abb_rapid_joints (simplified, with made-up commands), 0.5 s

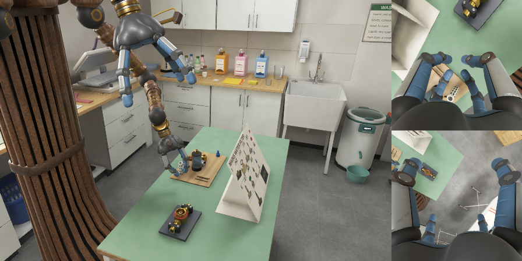R joints 60 107 -87 113 90 -76 155, 713 -291 648, 34 -3 -94, -16 -99 -3, 195, tips 0 -110 179, 109 0 179, 0 109 179, -109 0 179. L joints 66 40 -120 107 14 -63 143, 591 98 115, 45 -16 -88, -19 -98 8, 37, tips 0 29 179, 29 0 179, 0 -28 179, -29 0 179. Torso joints 675. Base. Camera 1048 -890 847, -32 84 -43, 94 35 0
T_ROB_R: MoveAbsJ [59.6,107.4,-86.5,112.6,90.1,-76.0,155.0], v10, fine, tool0;
T_ROB_R: g_MoveTo 195.4;
T_ROB_R: Set_thumb [0.0,-109.6,178.9];
T_ROB_R: Set_index [109.4,0.0,179.0];
T_ROB_R: Set_middle [0.0,109.4,179.0];
T_ROB_R: Set_ring [-109.4,0.0,179.0];
T_ROB_L: MoveAbsJ [66.4,39.8,-120.4,106.7,14.1,-63.1,143.2], v10, fine, tool0;
T_ROB_L: g_MoveTo 37.5;
T_ROB_L: Set_thumb [0.0,28.9,179.2];
T_ROB_L: Set_index [28.9,0.0,179.0];
T_ROB_L: Set_middle [-0.2,-28.2,178.7];
T_ROB_L: Set_ring [-28.8,0.1,179.0];
Set_torso [674.8];
Set_base [0.0,0.0,0.0];

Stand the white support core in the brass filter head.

T_ROB_R: MoveAbsJ [59.7,107.5,-86.5,112.7,90.1,-76.1,155.1], v10, fine, tool0;
T_ROB_L: MoveAbsJ [62.0,46.9,-114.0,104.6,37.2,-76.7,133.5], v200, fine, tool0;
T_ROB_L: g_MoveTo 38.0;
T_ROB_L: Set_thumb [0.0,29.1,179.3];
T_ROB_L: Set_index [29.2,0.0,178.8];
T_ROB_L: Set_middle [-0.2,-28.6,178.9];
T_ROB_L: Set_ring [-28.3,0.1,179.1];
Set_base [0.0,0.1,0.0];
